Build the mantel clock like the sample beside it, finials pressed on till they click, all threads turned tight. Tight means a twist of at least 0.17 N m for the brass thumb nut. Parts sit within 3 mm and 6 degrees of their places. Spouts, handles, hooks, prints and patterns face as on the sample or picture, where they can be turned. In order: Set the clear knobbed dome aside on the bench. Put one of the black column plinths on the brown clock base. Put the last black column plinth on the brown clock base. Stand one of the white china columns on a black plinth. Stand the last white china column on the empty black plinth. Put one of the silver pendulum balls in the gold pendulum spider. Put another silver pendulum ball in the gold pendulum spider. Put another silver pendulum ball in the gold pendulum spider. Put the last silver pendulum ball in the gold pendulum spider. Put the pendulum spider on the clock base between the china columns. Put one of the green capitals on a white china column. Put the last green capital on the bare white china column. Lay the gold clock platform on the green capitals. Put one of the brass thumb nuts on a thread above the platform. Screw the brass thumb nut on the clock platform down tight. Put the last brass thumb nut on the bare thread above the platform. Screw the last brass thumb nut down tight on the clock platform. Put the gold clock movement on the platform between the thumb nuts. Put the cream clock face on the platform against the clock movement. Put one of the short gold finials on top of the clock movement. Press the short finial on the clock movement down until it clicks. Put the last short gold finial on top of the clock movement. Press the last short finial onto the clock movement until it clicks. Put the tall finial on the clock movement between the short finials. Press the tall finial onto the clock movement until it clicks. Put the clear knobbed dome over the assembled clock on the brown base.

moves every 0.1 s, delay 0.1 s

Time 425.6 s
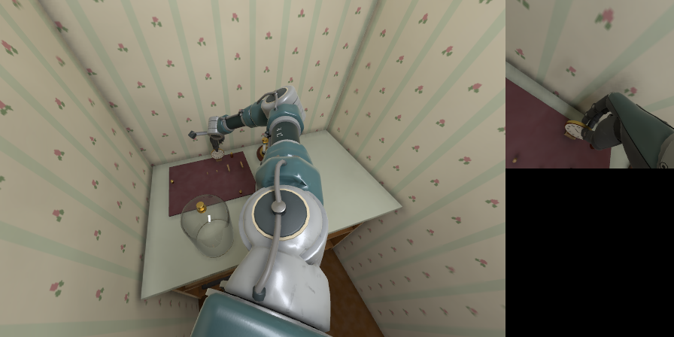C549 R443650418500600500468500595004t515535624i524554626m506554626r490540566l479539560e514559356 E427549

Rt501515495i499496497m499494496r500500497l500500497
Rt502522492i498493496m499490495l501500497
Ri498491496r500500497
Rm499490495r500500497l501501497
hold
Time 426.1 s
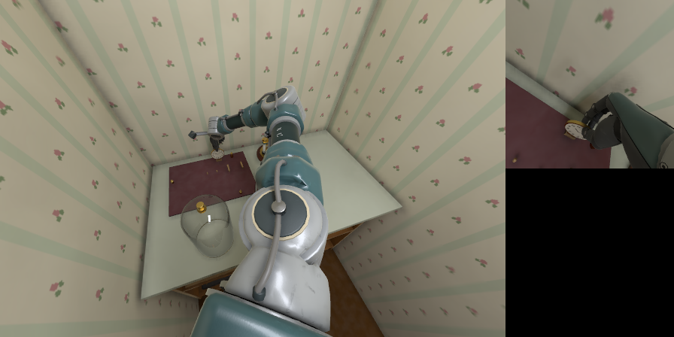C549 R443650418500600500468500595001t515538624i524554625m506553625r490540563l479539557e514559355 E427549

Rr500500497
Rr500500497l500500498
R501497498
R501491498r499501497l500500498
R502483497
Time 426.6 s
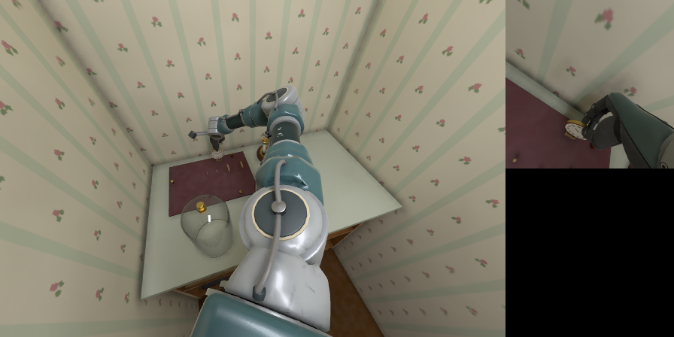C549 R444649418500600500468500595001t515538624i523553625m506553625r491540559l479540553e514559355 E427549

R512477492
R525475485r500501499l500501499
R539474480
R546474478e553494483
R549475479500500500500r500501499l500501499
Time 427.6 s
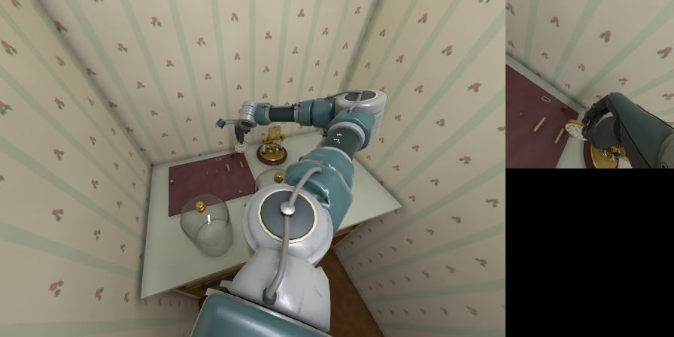C549 R480626408501600503468498595001t515538624i523554625m506553625r490542556l478542551e554554339 E427549

R551479511501500500500e525493476
R550480517e519493480
R549482522501500499500e512496487
R547484525
R542488526501500500500
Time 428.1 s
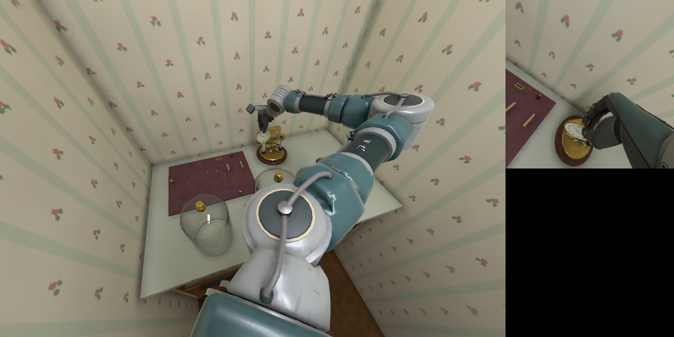C549 R506616416501600504468497595001t515538624i523554625m506553625r490542556l478542551e566550328 E427549

R536493525
R524499519501500500500
R514504512
R506504505
hold
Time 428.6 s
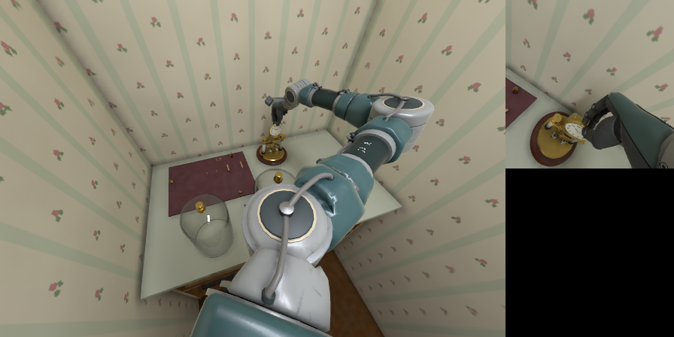C549 R521615426501600505468496595001t515538624i523554625m506553625r490542556l478542551e567551327 E427549

hold
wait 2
R499500499
R498501499
hold
hold
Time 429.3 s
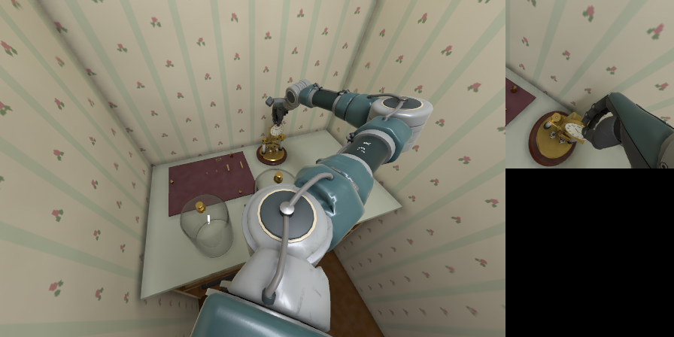C549 R521615426501600505469496595001t515538624i523554625m506553625r490542556l478542551e566551327 E427549

hold
R498499499501500500500
R498501498502499499500
R498503498
R499503498
R499503499
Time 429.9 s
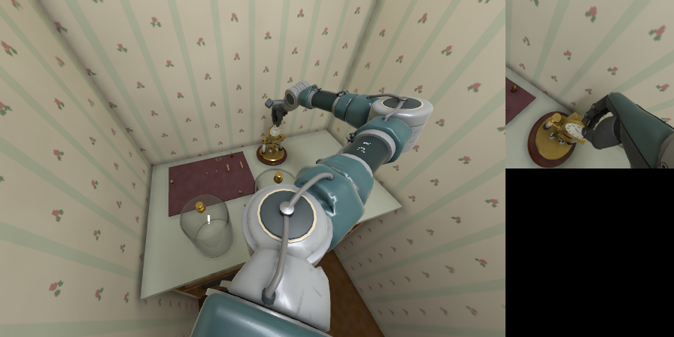C549 R520616426502600507468494594001t515538624i523554625m506553625r490542556l478542551e567551327 E427549

R499504499
R498506499
R499506499
R499505499
R499505498
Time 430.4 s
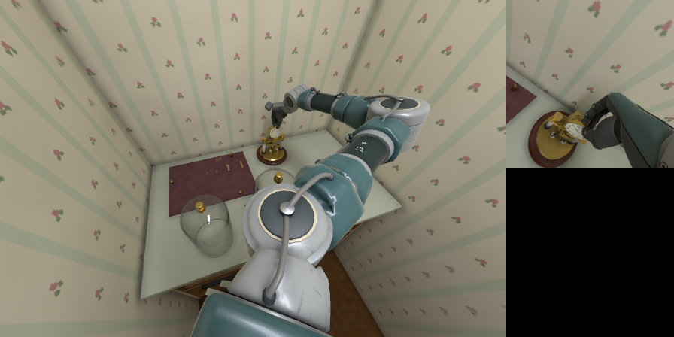C549 R520619426502600507468494594001t515538624i523554625m506553625r490542556l478542551e566552328 E427549

R498505498
R498505499
R499505499
R499505499
R499504498
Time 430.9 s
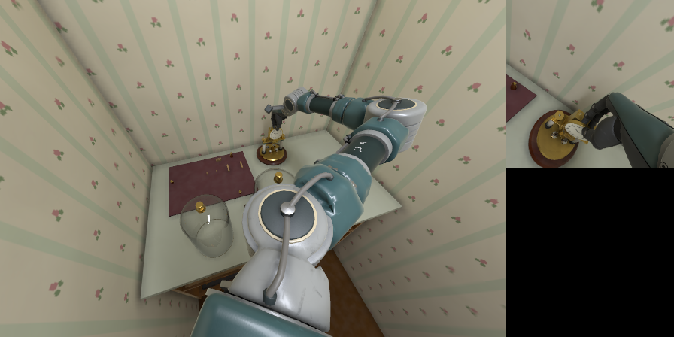C549 R520621427502600507468494594001t515538624i523554625m506553625r490542556l478542551e566553328 E427549

R499499499
hold
hold
hold
hold
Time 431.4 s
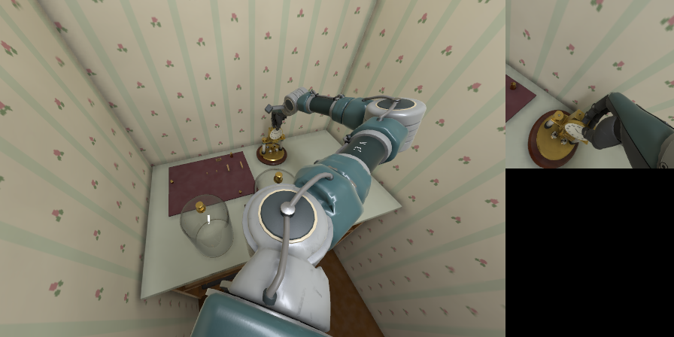C549 R521621427502600507468494594001t515538624i523554625m506553625r490542556l478542551e566553328 E427549

hold
R498500498t500512496i499494498m500494497
Rt500502500i500499500m500499500
Rt500499500i500501500m500501500
Rt500499500i500502500m500502500
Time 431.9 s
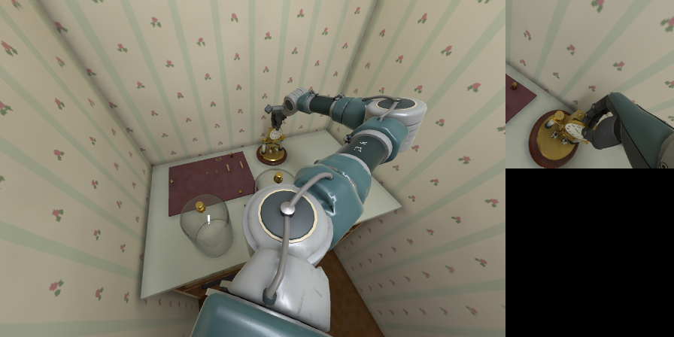C549 R520621427502600507468494594003t515536624i524554625m506554625r490542556l478542551e566552328 E427549

Rt500498500i500502500m500502500
R499500499t500498500i500503500m500503500
Rt500497500i500503500
Rt500499500i500503500m500504500r500498502l500499501
Ri500503500r500498506l501498505
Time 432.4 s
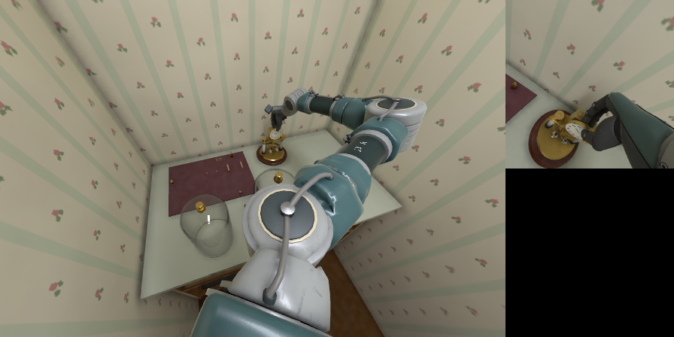C549 R520622427502600507468494594009t515533624i524558625m506557625r490542556l478542551e566552328 E427549

Rm500503500r500500505l500499504
Rr500500504l501498504
Rl501498503
Rt500499500r500500502l501499503
Rr500500502
